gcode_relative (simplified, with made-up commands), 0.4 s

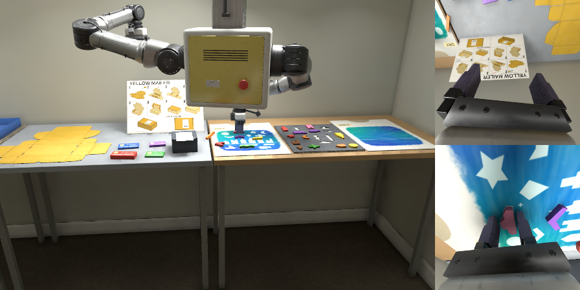R 466 13 24, 0 0 -100, -97 -25 0, 35. L 366 515 446, 0 0 -100, 0 100 0, 94. Base. Camera -1267 -189 613, 92 17 -36, 18 -98 -1

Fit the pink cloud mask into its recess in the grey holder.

T1 G91 G1 X0.0 Y0.0 Z3.5 A0.0 B0.0 C0.0 S21.2
